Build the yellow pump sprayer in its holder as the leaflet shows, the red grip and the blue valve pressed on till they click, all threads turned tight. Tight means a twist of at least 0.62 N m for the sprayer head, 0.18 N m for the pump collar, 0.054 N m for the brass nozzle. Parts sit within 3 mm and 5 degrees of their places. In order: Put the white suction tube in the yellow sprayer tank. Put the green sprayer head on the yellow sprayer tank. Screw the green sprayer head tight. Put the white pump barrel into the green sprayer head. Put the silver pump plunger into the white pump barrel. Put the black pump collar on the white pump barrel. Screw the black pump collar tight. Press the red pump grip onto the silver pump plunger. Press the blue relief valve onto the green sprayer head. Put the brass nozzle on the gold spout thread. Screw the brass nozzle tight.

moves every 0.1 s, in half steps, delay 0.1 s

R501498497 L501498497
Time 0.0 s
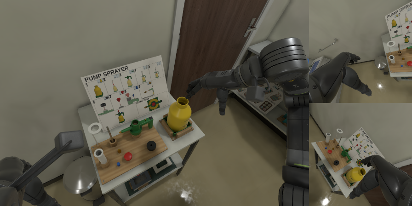C550 R544592326500600500419500559096t515488623i521606624m504606625r487607622l472604602e627587333 L446585264500600500581500442096t515512623i521394624m504394625r487393622l472396602e470579182

R501492496 L503492497
R502482495e489498506 L504480494e499500509
R504468494503500501500e486490507 L504466494501500502500e500494513
R504456494e487478505 L502456495e505482513
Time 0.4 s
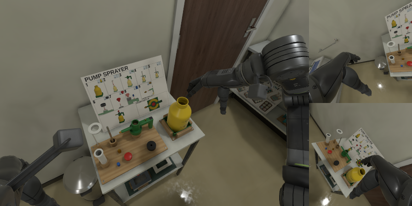C550 R545588326500600500419500559096t515488623i521606624m504606625r487607622l472604602e625586333 L447581263500600500581500442096t515512623i521394624m504394625r487393622l472396602e471578184

R504448494e485470501 L502450495e508474516
R501442496e485464501 L502442495e513468517
R499448498500500500500e491460499 L501448497e512466515
R499450498e495460498 L499452498e512464510
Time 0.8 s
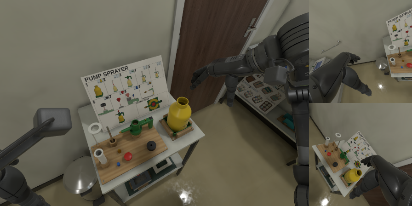C550 R545579326499600501419499559096t515488623i521606624m504606625r487607622l472604602e623580334 L448571263499600500581501442096t515512623i521394624m504394625r487393622l472396602e473573186

R499452498e497460497 L499454498e511462507
R499452498e497458497 L499452496e511460507
R501452497e497458497 L499454498e511462507
R501452496e495460498 L499454498e512462509
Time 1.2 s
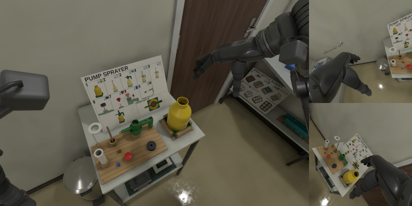C550 R545569326499600501419499559096t515488623i521606624m504606625r487607622l472604602e622571333 L447562263500600500581500442096t515512623i521394624m504394625r487393622l472396602e475565188

R499454496e495460498 L499454498e509464507
R497456499e497460497 L499456498e509464507
R497454499e495460498 L499456498e510464509
R499454498500500500500e493462498 L499456498e508464510
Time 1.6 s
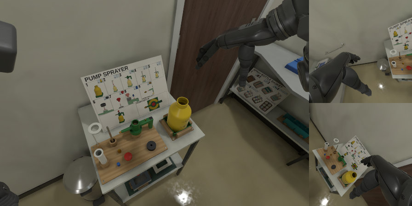C550 R545560326499600500419499559096t515488623i521606624m504606625r487607622l472604602e621563332 L447553263500600500581500442096t515512623i521394624m504394625r487393622l472396602e477557190

R499456496e491464499 L499456496e508466510
R499460496e492468501 L499462498e507470512
R499466498e494472502 L499468498e504476511
R499480498499500498500e496482501 L499480496e499488509
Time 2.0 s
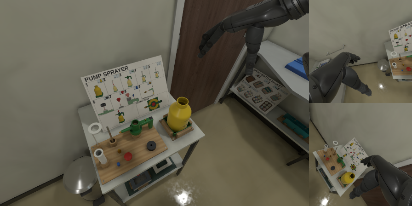C550 R544551326499600500419499559096t515488623i521606624m504606625r487607622l472604602e620555332 L447544264500600500581500442096t515512623i521394624m504394625r487393622l472396602e479549192

Re494496502 L499492496e499500509
R501498496500500500500 L499498498499500498500
L501498497
hold
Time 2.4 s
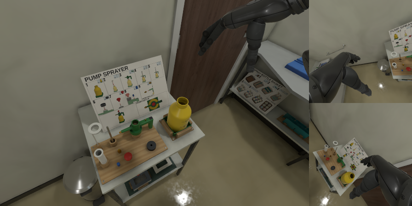C550 R544550326500600500419500559096t515488623i521606624m504606625r487607622l472604602e619554332 L446543264501600499581499442096t515512623i521394624m504394625r487393622l472396602e479549194

hold
hold
B503500495
B511500482
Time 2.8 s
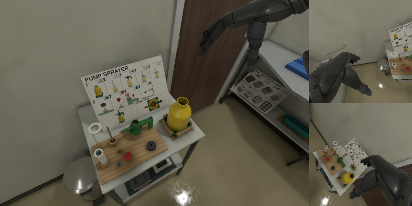C550 R545550326500600500419500559096t515488623i521606624m504606625r487607622l472604602e619554333 L447543264500600500581499441096t515512623i521394624m504394625r487393622l472396602e479548195

B521500466
L495502504500500500500 B530499452
B537499441
B542498433
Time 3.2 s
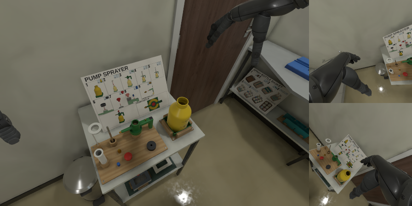C550 R551549335500600500426500567096t515488623i521606624m504606625r487607622l472604602e624554334 L447543284500600500574500433096t515512623i521394624m504394625r487393622l472396602e472548208

B543498429
B543498429
B540498435
B534499445
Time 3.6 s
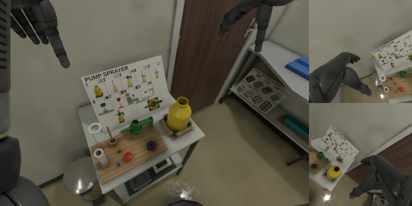C550 R564550353500600500442500581096t515488623i521606624m504606625r487607622l472604602e636554335 L451544325500600499558499419096t515512623i521394624m504394625r487393622l472396602e461548244

R504494492 B527499455
B518500470
B509500485
hold
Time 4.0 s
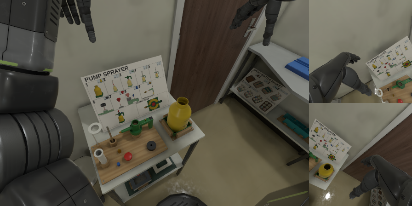C550 R574550362500600500452500588096t515488623i521606624m504606625r487607622l472604602e644553334 L459543347500600499548499412096t515512623i521394624m504394625r487393622l472396602e458548269

hold
hold
hold
hold
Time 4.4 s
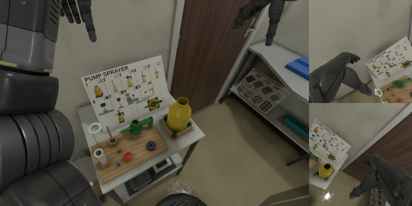C550 R574549360500600500452500588096t515488623i521606624m504606625r487607622l472604602e644553334 L459543346500600500548500412096t515512623i521394624m504394625r487393622l472396602e458548269

hold
hold
hold
R500496494
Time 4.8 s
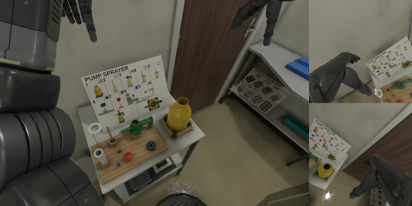C550 R574550361500600500452500588096t515488623i521606624m504606625r487607622l472604602e644553335 L459543347500600500548500413096t515512623i521394624m504394625r487393622l472396602e458548269

R499498496 L499498496
Li501500500r500516501l500505502
Li502500500m501500500r500543492l502529507
Li502500500m502500500r502561465l506557491
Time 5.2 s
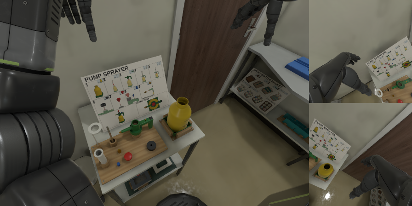C550 R574550361500600500452500588096t515488623i521606624m504606625r487607622l472604602e644554335 L459543347500600500548500413096t515512623i522395624m504394625r487404623l472400604e458548269

Lr503546448l507557463
Ll504530455
Lr501503482l500506469
Ll500500491
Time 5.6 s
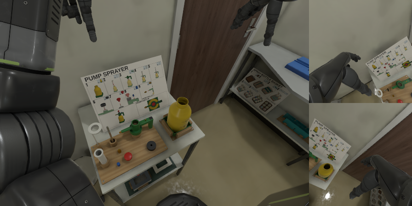C550 R574550361500600500452500588096t515488623i521606624m504606625r487607622l472604602e644554335 L459543347500600500548500413096t515512623i523394624m506394625r490461571l478462567e458548269

Lr500499496l501500496
hold
Ri501500500m501500500r500484501l500495502 Lr500500498
Ri502500500r500456492l502471507 Lr500500499
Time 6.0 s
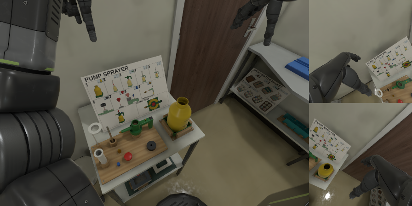C550 R574550361500600500452500588096t515488623i521606624m504606625r487606622l472604602e644554335 L459543347500600500548500413096t515512623i523394624m506394625r490460567l479461560e458548269

Ri502500500m502500500r502439465l506443491
Rr503455448l507443463
Rl504470455
Rl500494469
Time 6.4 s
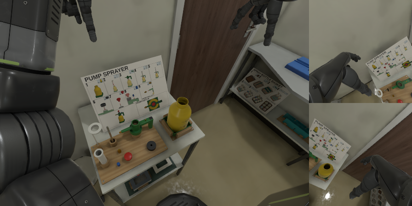C550 R574550361500600500452500588096t515488623i523606624m506606625r490540578l479539581e644554335 L459543347500600500548500412096t515512623i523394624m506394625r490460566l479461560e458548269

Rl500500491
Rr500500496l501500496
hold
R493500494497500503500
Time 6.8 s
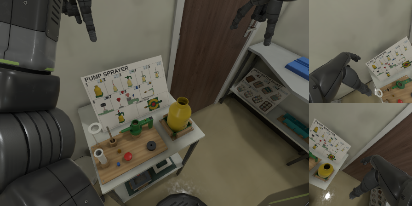C550 R574550361500600500452500588096t515488623i523606624m506606625r490540568l479539561e644554335 L459543347500600500548500413096t515512623i523394624m506394625r490460566l479461560e458548269

R486506490492500507500
R478512487489498510500
R472514482485498516500e509506497
R468516478478500521500e511508496
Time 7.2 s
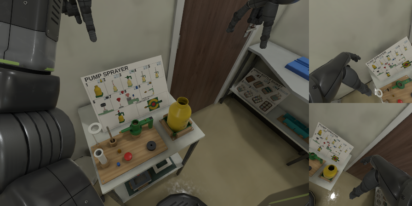C550 R570552359494600494451503587096t515488623i523606624m506606625r490540567l479539560e644555335 L459543347500600500548500413096t515512623i523394624m506394625r490460566l479461560e458548269

R462518471471502526500e510514498 L501498496
R455520465466502529500e508516499
R451518458459504532500e512518498
R451514454450506533500e514520497
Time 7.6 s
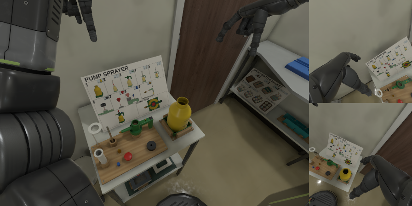C550 R560556352473591469451515586096t515488623i523606624m506606625r490540567l479539560e646558334 L459543347500600500548500413096t515512623i523394624m506394625r490460566l479461560e458548269

R450508450441510537500e514522497
R451500448433514537500e517522494
R452490450423518539500e517526494
R456478456414520538500e520522491
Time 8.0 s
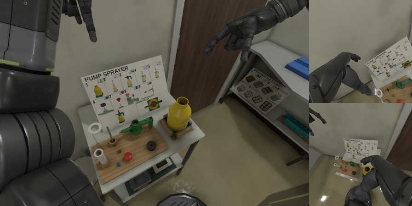C550 R550556341451563440451537579096t515488623i523606624m506606625r490540567l479539560e649561334 L459543347500600500548500413096t515512623i523394624m506394625r490460566l479461560e458548269

R460466468403524538500e520524491
R467458485395528534500e521522488
R474452503386532531500e523524487
R479446523381530529500e517524489
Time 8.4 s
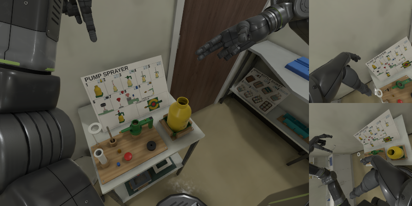C550 R542547336430499429449572548096t515488623i523606624m506606625r490540567l479539560e653566332 L459543347500600500548500413096t515512623i523394624m506394625r490460566l479461560e458548269

R480440539379526530500e511520496
R479440553383522530500e503514501
R481442564385522529500
R484456578384520526500
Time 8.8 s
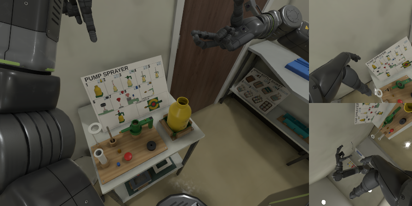C550 R537531349428433481435574484096t515488623i523606624m506606625r490540567l479539560e655570331 L459543347500600500548500413096t515512623i523394624m506394625r490460566l479461560e458548269

R487480592380520523500e490514508
R490512600379520519500e488514509
R492542601376520516500e493514505
R495572596374520512500e493516505
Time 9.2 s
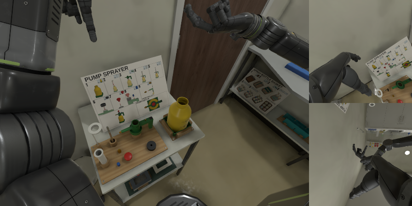C550 R535533373440439551422531445096t515488623i523606624m506606625r490540567l479539560e653573332 L459544347500600499548499412096t515512623i523394624m506394625r490460566l479461560e458549269

R494596583375520507500e491512505
R494624564378518504500
R499634545380520499500
R515628535390526496500
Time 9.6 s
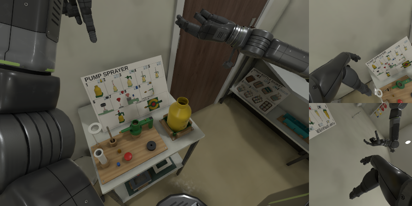C550 R535560390451504587414479453096t515488623i523606624m506606625r490540567l479539560e651576333 L459543347500600500548500413096t515512623i523394624m506394625r490460566l479461560e458548269

R534610530404532493500e496512501
R550590526416534492500e498514501
R559574517424534491500e503510497
R564564506429534492500e507504495
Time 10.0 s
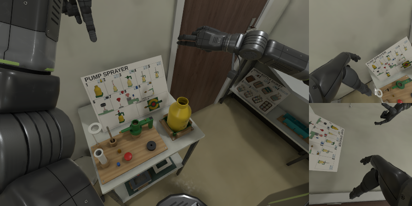C550 R543581395470555578407466488096t515488623i523606624m506606625r490540567l479539560e651577333 L459543347500600500548500413096t515512623i523394624m506394625r490460566l479461560e458548269

R566554493431532493500e509504495
R564550483436530494500
R559538476442528493500
R555530471447524494500
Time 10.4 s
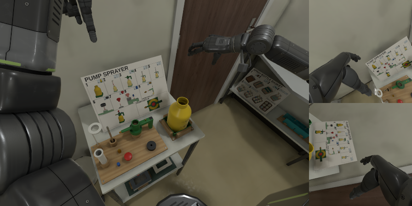C550 R558594393488587548407473525096t515488623i523606624m506606625r490540567l479539560e653579332 L459543347500600500548500412096t515512623i523394624m506394625r490460566l479461560e458549269

R547526466453520494500e510504492
R541518466457516494500e508508493
R535514468464514494500e503506497
R530510472470512494500
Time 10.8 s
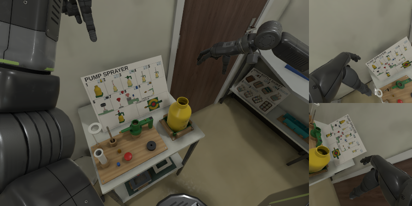C550 R568600385496598518411488544096t515488623i523606624m506606625r490540567l479539560e655579330 L459543346500600500548500413096t515512623i523394624m506394625r490460566l479461560e458548269

R523506475475510496500
R516500479482506498500
R512500485489504498500
R505498492493502498500
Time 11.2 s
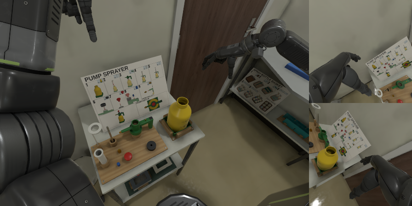C550 R573601380499600502414498550096t515488623i523606624m506606625r490540567l479539560e657579329 L459543347500600500548500413096t515512623i523394624m506394625r490460566l479461560e458548269

R501498496
R499498496
hold
hold
hold
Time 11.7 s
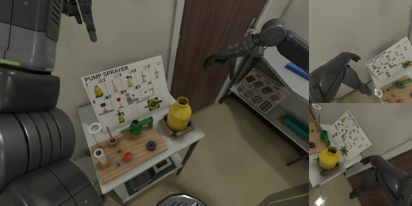C550 R573602380500600500414500551096t515488623i523606624m506606625r490540567l479539560e657578329 L459543347500600500548500413096t515512623i523394624m506394625r490460566l479461560e458548269

hold
R499496496
R498494494
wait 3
Rt500504501i500493501m500496500 L494516489500506500500t500496501i500507501m500504500
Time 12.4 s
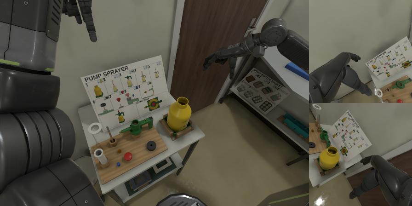C550 R573601379500600500414500551096t515488623i523606624m506606625r490540567l479539560e657578329 L459543347500600500548500412096t515512623i523394624m506394625r490460566l479461560e458548269

Rt500509501i500487501m500491500 L491538480500514500500t500491501i500512501m500509500
Rt500511501i500486501m500488500 L483564470500522500500t500489501i501514500m500512500
Rt500513500i501489500m500488500 L478580463500528500500t500487500i501512500m500512500
Rt500512500i501489500m500488500 L477592460499532498500t500488500i500505500m500512500
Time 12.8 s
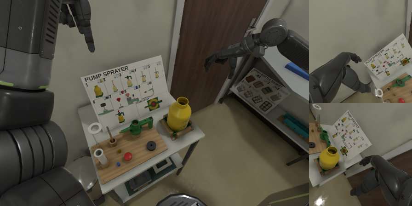C550 R573601379500600500414500551080t515498624i523591626m506595625r490540567l479539560e657578329 L457553343499600500538500407080t515502624i524409625m506405625r490460566l479461560e449561264

Rt500512500i500489500m500488500 L476594458499534498500t500499500m500501500
Rt500512500i500496500m500488500 L479594459502532499500t500488500i499509500m500506500r500500499l500500499
Rt500505500i500495500m500495500 L479596459500532500500t500497500i500502500m500503500r499500500
Rt500503500m500496500 L479594459499532498500t500492500i500503500m500505500
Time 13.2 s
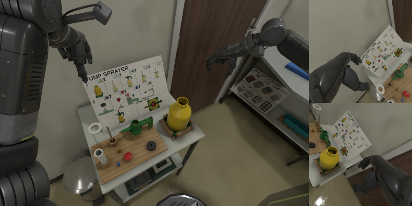C550 R573601379500600500414500551052t515513624i524581626m506580625r490540567l479539560e657578329 L452573335499600500515500401060t515490625i523417625m506413625r490460566l479461559e440579253

Rt500502500i500498500 L477594460499532498500t500502500i501498500e471562434
Rt500513498i499494499m500492498r500500498l500500498 L477596461500532500500i500499500e478560434
Rt500501500i500498500m500499500r500500499l500500499 L481594465500528500500i500499500r501500500
Rt500498500i500501500 L485590471499522498500
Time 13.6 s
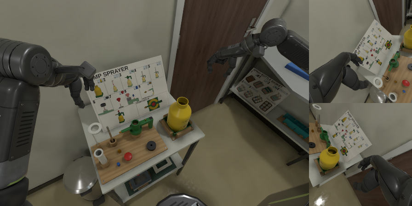C550 R573601379500600500414500551043t515518624i524576625m506576625r490540566l479539559e657579329 L448591328500600500495500400059t515490625i524416625m506416625r489460566l479461559e436589242

Rl500500501 L490590478499516498500
L495586487500510500500
L497582492
L499568496
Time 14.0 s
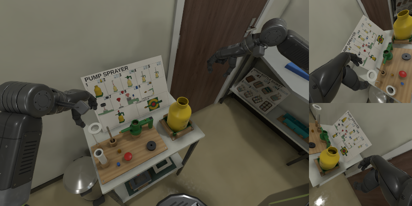C550 R573601379500600500414500551046t515516624i524577625m506577625r490540566l479539560e657578329 L446612323500600500482500402060t515491625i524416625m506416625r490460566l479461559e435602231

L499548498
L499524498
L499508498
hold
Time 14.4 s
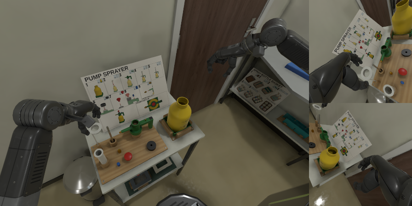C550 R573601379500600500414500551046t515516624i524577625m506577625r490540566l479539560e657578329 L446621323500600500482500402060t515491625i524416625m506416625r490460566l479461559e436604229

L501498497
hold
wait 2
L501494496
hold
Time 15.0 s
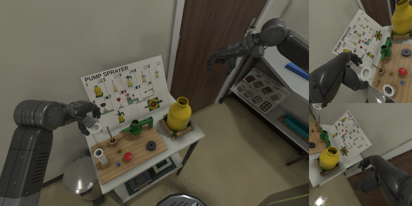C550 R573601379500600500414500551046t515516624i524577625m506577625r490540566l479539560e657578329 L446621323500600500482500402060t515491625i524416625m506416625r490460566l479461559e436604229

hold
hold
L501510497
L504520499
L504528499
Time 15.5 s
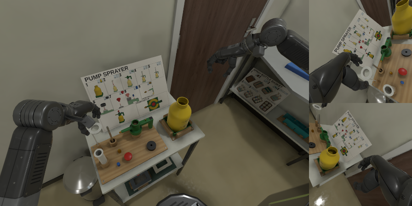C550 R573601379500600500414500551046t515516624i524577625m506577625r490540566l479539560e657578329 L446622323500600500482500402060t515491625i524416625m506416625r490460566l479461559e436605229

L502528499
L501528497
L501524497
hold
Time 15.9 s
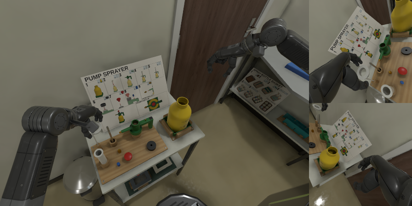C550 R573601379500600500414500551046t515516624i524577625m506577625r490540566l479539560e657578329 L446628323500600500482500402060t515491625i524416625m506416625r490460566l479461559e437608228

L499504496
hold
hold
hold
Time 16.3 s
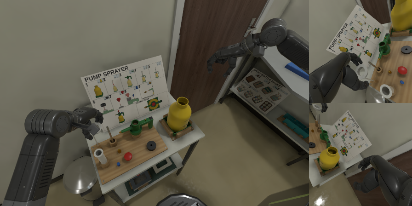C550 R573601379500600500414500551046t515516624i524577625m506577625r490540566l479539560e657578329 L446630323500600500482500402060t515491625i524416625m506416625r490460566l479461559e437608227

Lt500495500i500505500m500505500
hold
Lt500495500i500505500m500505500
Lt500496500i500505500m500505500
Lt500496500i500505500m500505500
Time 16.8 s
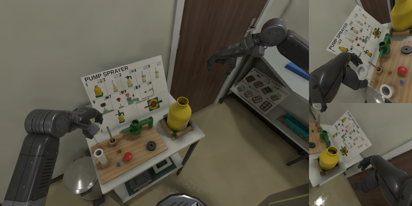C550 R573601379500600500414500551046t515516624i524577625m506577625r490540566l479539560e657578329 L446630323500600500482500402048t515485625i524422625m506422625r490460566l479461559e437608227

Lt500496500i500505500m500505500
Lt500496500i500505500m501505500
Lt500501500i500501500m501505500
Lt500501500m500505500
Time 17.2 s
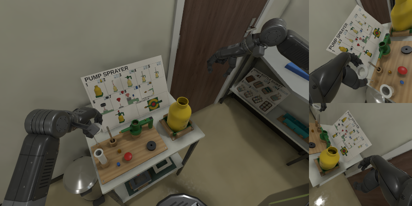C550 R573601379500600500414500551046t515516624i524577625m506577625r490540566l479539560e657578329 L446630323500600500482500402041t515483625i524426626m506428626r490460566l479461559e437608227

Lt500496499i500502499m500501499
Lt500490499i500504499m500501499r500500499l500500499
Lt500489499i500504500m500502499r500500497l501500497
L501486497m500503499
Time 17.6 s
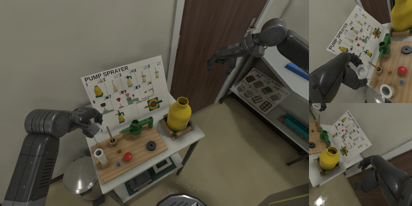C550 R573601379500600500414500551046t515516624i524577625m506577625r490540566l479539560e657578329 L446630323500600500482500402039t515481624i524427625m507429625r491460565l479461559e437608227

L501464497t501492499i499506499m500505499r500500497l501499497
L499434498r500500497
L499408498l500500498
L501394497t501492499r499500497l500500498
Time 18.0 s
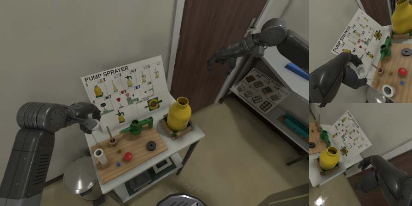C550 R573601379500600500414500551046t515516624i524577625m506577625r490540566l479539560e657578329 L446621323500600500482500402037t515480624i524428625m507430625r491460561l479460555e436605229

R501498497 L501386497t501491499l500500498
L501388497t501490499i500505500m499504499r500499497l500499498
L499388498t501490498l500499498
L507388502i499506499m500505499r500499498
